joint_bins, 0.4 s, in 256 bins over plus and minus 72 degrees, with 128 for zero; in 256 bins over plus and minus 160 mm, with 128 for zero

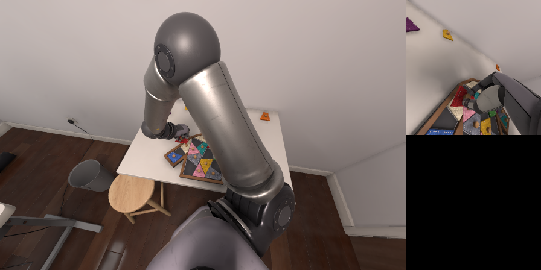R joints 140 1 13 116 115 53 -29, 429 -193 83, 1 -1 -100, 4 -100 1, 4, tips 13 27 105, 13 49 106, 5 37 56, -9 35 50. Torso joints 720. Base. Head -40 55. Camera 105 -47 602, 43 -36 -82, -64 -77 0

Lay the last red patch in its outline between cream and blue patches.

116 124 131 121 137 131 142 0 128 128 128 128 128 128 128 128 128 128 128 128 128 128 128 128 128 128
